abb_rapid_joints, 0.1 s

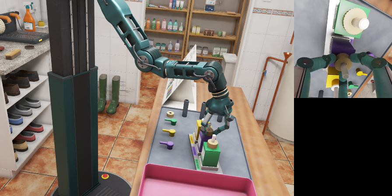R joints -6 35 65 6 -70 169, 597 56 127, -16 -5 -99, -95 -28 17, 34, tips 0 -25 152, 22 13 152, -22 13 152. Torso joints 828. Base. Camera 885 -862 692, -49 76 -44, 82 57 7
MoveAbsJ [-5.6,35.4,64.7,5.5,-70.4,168.9], vmax, fine, tool0;
g_MoveTo 34.2;
Set_thumb [0.0,-25.4,151.5];
Set_index [22.1,12.8,151.8];
Set_middle [-21.9,12.6,152.0];
Set_torso [827.8];
Set_base [0.0,0.0,0.0];

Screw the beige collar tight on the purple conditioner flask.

MoveAbsJ [-5.5,35.4,64.7,6.9,-70.7,166.0], vmax, fine, tool0;
g_MoveTo 35.9;
Set_thumb [0.0,-26.9,151.6];
Set_index [23.1,13.2,151.8];
Set_middle [-22.2,13.1,152.4];
